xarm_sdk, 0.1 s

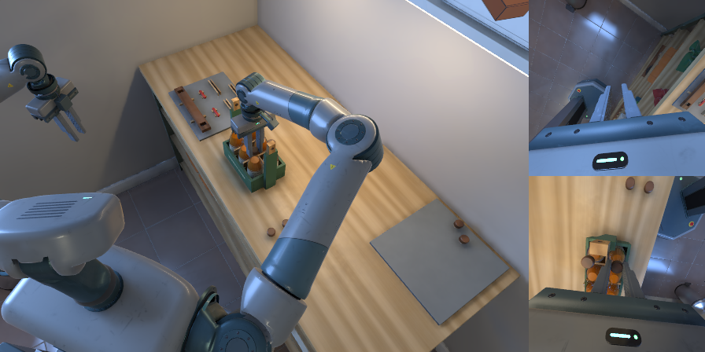R 633 -33 181, 0 0 -100, -80 60 0, 26. L 444 482 258, 0 0 -100, 100 0 0, 24. Base. Camera 12 -298 1034, 52 19 -83, 35 -94 0
right.set_servo_cartesian([633.0, -33.1, 181.3, -180.0, 0.0, -127.2])
right.set_gripper_position(174)
left.set_servo_cartesian([444.0, 481.5, 257.9, 179.9, 0.1, 90.2])
left.set_gripper_position(158)
base.move(0.0, 0.0, 0.0)

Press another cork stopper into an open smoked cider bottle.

right.set_servo_cartesian([632.5, -33.4, 180.1, -180.0, 0.1, -127.2])
right.set_gripper_position(108)
left.set_servo_cartesian([443.6, 481.4, 257.9, 179.9, 0.1, 90.2])
base.move(0.0, 0.1, 0.0)
